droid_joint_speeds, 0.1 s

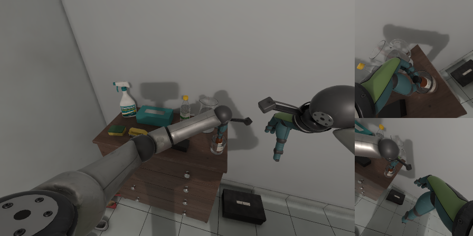R joints 76 20 -58 104 50 -97 49, 552 0 330, 0 0 -100, 95 32 0, 96, tips 15 -12 123, 21 106 124, 4 106 125, -13 107 122, -28 104 102. L joints 57 24 -51 72 24 -77 53, 716 202 128, 1 0 -100, -95 -32 -1, 16, tips 15 -29 124, 24 -60 125, 7 -59 125, -10 -43 56, -22 -42 51. Camera 121 50 666, 65 46 -60, 58 -82 0

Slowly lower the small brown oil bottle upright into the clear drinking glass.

[0.00, 0.00, 0.00, 0.00, 0.00, 0.00, 0.00, 0.00, 0.000, 0.000, 0.000, 0.000, 0.000, 0.000, 0.000, 0.000, 0.000, 0.000, 0.000, 0.000, 0.000, 0.000, 0.000, 0.00, 0.00, 0.00, 0.00, 0.00, 0.00, 0.00, 0.97, -0.005, 0.045, 0.010, 0.005, -0.031, 0.006, 0.000, -0.020, 0.005, 0.000, 0.000, 0.000, 0.000, 0.000, 0.000]
